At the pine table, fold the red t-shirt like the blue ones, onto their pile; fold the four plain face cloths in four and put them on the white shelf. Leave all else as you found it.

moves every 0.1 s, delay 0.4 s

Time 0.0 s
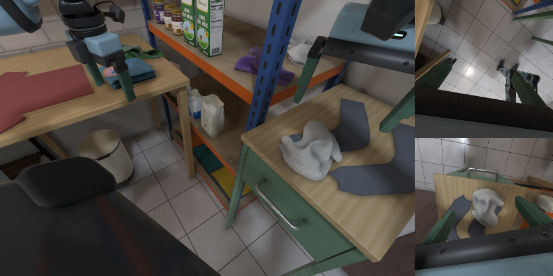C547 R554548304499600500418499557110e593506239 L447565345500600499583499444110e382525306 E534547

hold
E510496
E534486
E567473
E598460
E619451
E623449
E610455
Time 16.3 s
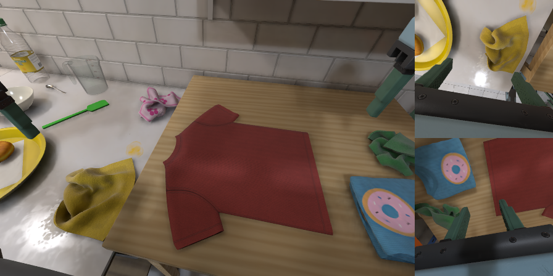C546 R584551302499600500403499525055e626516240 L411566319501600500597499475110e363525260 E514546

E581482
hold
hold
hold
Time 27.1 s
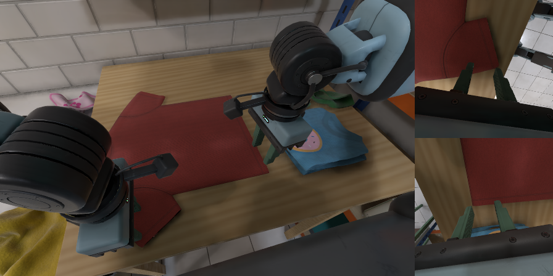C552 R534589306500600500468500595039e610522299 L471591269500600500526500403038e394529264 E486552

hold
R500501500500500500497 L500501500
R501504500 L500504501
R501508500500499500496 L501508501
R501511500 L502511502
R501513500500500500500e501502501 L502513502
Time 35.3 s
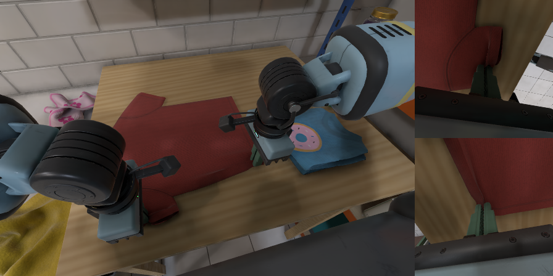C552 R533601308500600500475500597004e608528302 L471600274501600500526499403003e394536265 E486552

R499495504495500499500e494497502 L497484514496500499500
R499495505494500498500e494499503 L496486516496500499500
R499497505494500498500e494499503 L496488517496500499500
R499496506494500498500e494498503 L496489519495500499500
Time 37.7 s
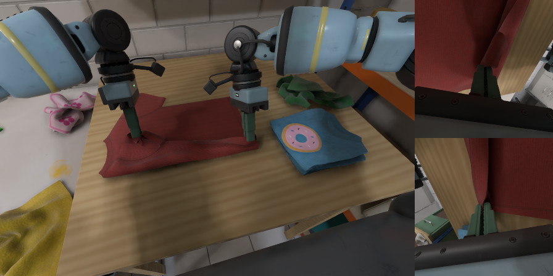C552 R531596321513585449478553582004e588533311 L461590320512589456522455414003e415540277 E486552

L500503501
hold
hold
hold
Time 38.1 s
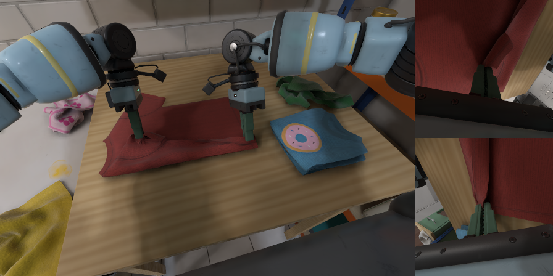C552 R530598322514583445479556580004e586535312 L460596324512588454522452415003e420544279 E486552

hold
L500500500499500500500
hold
L500500500
hold
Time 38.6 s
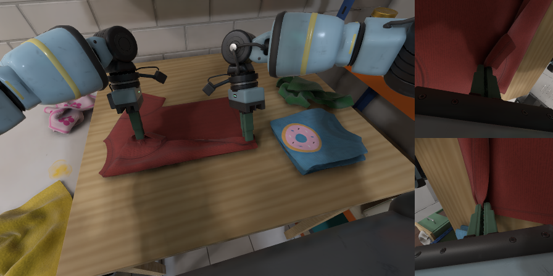C552 R530598322514583446479556580004e586535312 L460597324512588454522453415003e421545279 E486552

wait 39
R500498501503500501510 L500498502503500500510
R499497502506500501500 L499496504505500501518
R499496502507500502500 L498495505506500502500
R499496503507500502508 L499496506506500502512
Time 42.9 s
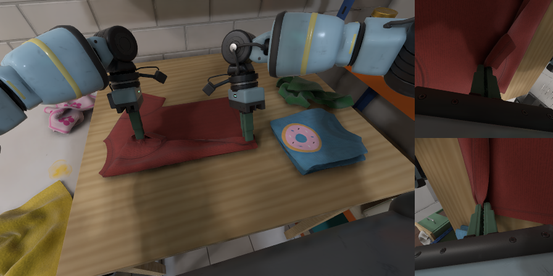C552 R530598322514583446479556580004e586535312 L460597324512588453522452415003e421545280 E486552

R499497505508500502500 L498497507507500501500
R499498506509500502509 L498499508508500501500
R498498506509500502500e506491497 L497500511508500502500e496493498
R498499507509500503500e506491497 L497500513508500502504e499492500
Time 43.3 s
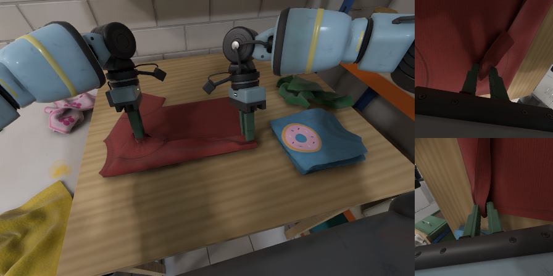C552 R530597323513587452478550584014e588533311 L459596325511590459523457412021e419543279 E486552

R498501511510500503500 L496500515509500502500
R497501514511500503500 L496501516509500503500
R495501517511500503500 L496500516509500503500
R495501517511500503500 L496500514508500502500
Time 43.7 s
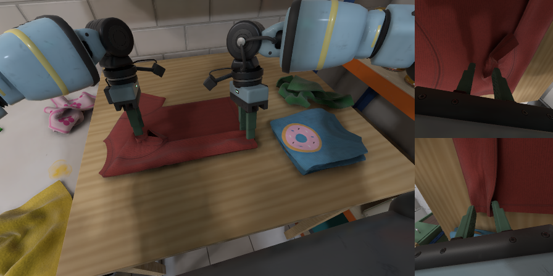C552 R529595325510592463477538590031e591530310 L458595329508595469524468408032e417540278 E486552

R496500516509500502500 L496498512507500502500
R496498514507500502500 L497496510505500501503
R497495511506500502500 L498493509504500501500
R497492510505500501500 L498491508504500501500
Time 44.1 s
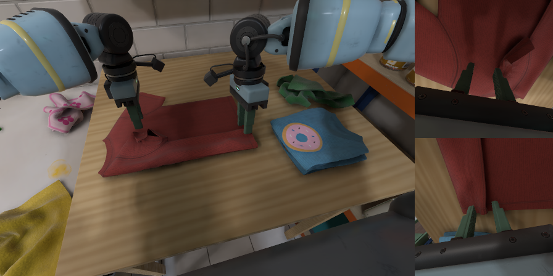C552 R528595331506597478476523594031e593528309 L457595336505598482525481405036e417538278 E486552

R498489509504500501500 L499489507504500501500
R498488508504500501500 L498488507504500501500
R498488507504500501500 L499488506504500501500
R498488506504500501500 L499489504503500501500
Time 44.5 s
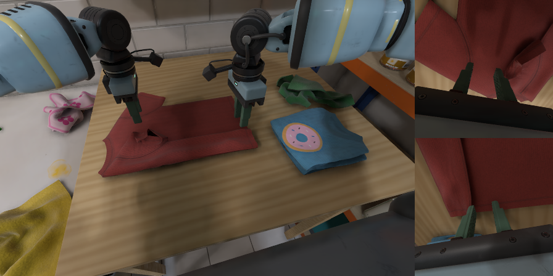C552 R527594337502599490475511596031e593527308 L455593340503599490526490404039e417537278 E486552

R498487506503500501500 L499488503503500501500
R499487505503500501500 L499489503
L499493502502500500500
R500498500
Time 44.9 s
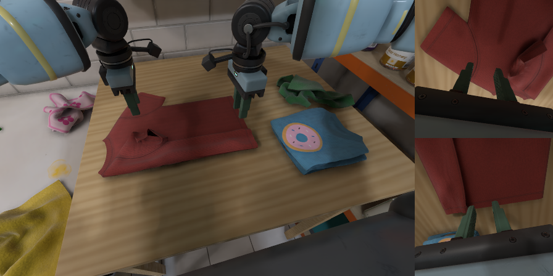C552 R526589341501600496475504597031e593524308 L455588343501600496526496403039e417534277 E486552

hold
hold
L503501491499500500493e494496497
L505502482499500500486
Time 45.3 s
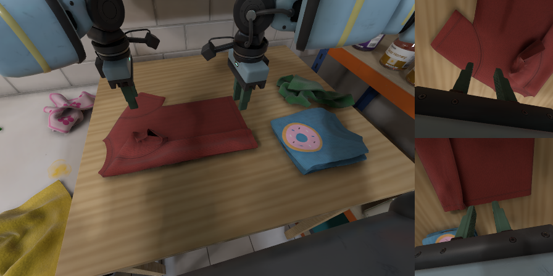C552 R525584343500600500475500597031e593522307 L454584344500600500526500403039e417532277 E486552

R500500500 L506502477500500500500
L507503476500500500490
L508504475
L508506473500500500493
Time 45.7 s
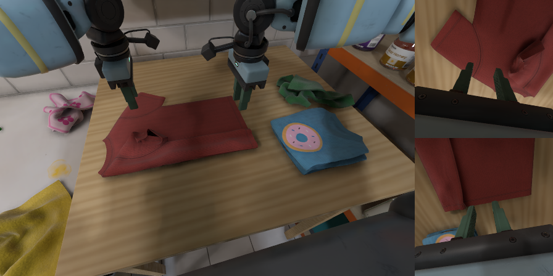C552 R525584342500600500475500597031e593522307 L455584343500600500526500403036e415531276 E486552

L508508473e486500493
L508510473500500499494e488500494
L507511474e489501494
L506512475e491502495
